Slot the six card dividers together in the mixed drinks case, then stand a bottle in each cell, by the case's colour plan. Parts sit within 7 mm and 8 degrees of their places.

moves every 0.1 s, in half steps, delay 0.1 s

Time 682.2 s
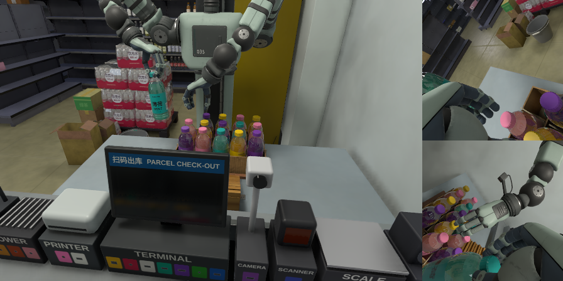C530 R456550448508597479597488481019t513524604i517553605m503556606r490549602e403469516 L493577442499600500592500461047t513490605i518431606m503429606r489431602e552482468

R567482561493474498500e506490513 L606486483500488500500
R563490559493474498500e507494502 L606486483500490500500
R554506551493476501500e510496491 L590488484500492500500
R543522539493476501500e513502475 L567492488500492500500
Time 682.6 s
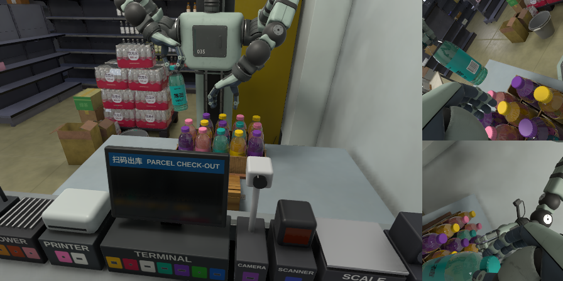C530 R469549460512596476599487500019t513524604i517553605m503556606r490549602e405467518 L514574438499600499595501468060t513497605i518425606m503424606r489424602e565479472

R532542530493474498500m500491496r500498499e509510459 L544494493
R520556520493476498500e507520445
R508564512494478500500e506526441
R501564507494480500500e505532442
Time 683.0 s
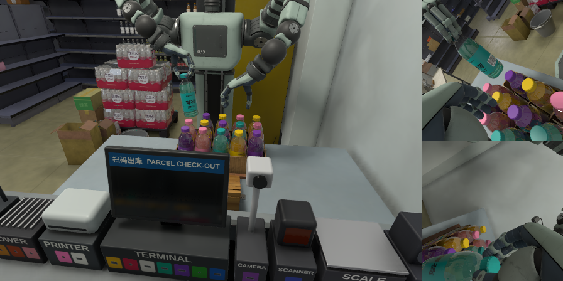C530 R474561464517595475598487518018t513524604i517553605m503556606r490548602e407470507 L520574437499600500595501470060t513497605i518425606m503424606r489424602e568479473

R500552506494486500500
R501532504494490500500
R501516504
R500504503
